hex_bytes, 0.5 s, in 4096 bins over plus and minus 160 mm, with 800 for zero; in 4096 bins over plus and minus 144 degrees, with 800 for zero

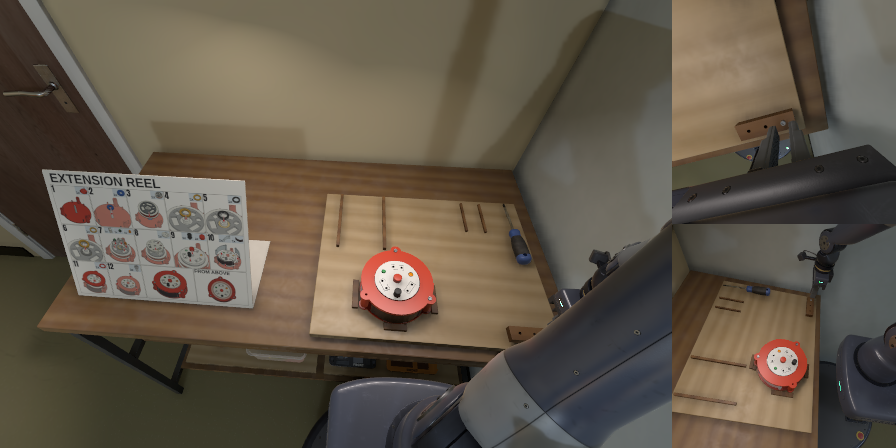R 450 636 243, 0 100 1, 100 0 -6, 17. Base. Camera 1511, 0 78 62, 100 0 0

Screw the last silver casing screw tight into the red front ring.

7F27F78A6800800800D8F800800800
